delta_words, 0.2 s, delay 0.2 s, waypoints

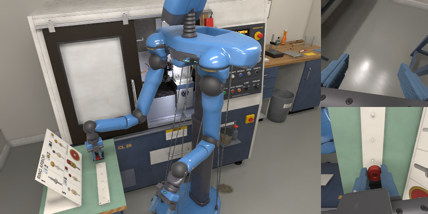R -430 956 1028, 0 100 -1, -88 -1 -47, 25. L -52 942 621, -46 72 -52, -57 21 80, 94. Base. Camera 1068, -2 52 86, 100 5 0

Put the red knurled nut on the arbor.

R left 31 up 6 away 88 ccw 15 close 25 L right 0 B500500500
